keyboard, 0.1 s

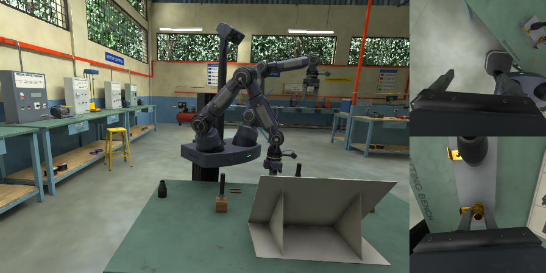R 337 417 994, 0 100 0, -3 0 -100, 28. L 645 15 1373, 0 100 0, -80 0 -59, 110. Base. Camera 515, 1 19 98, 100 -3 0

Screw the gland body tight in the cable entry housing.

R> e12 x28
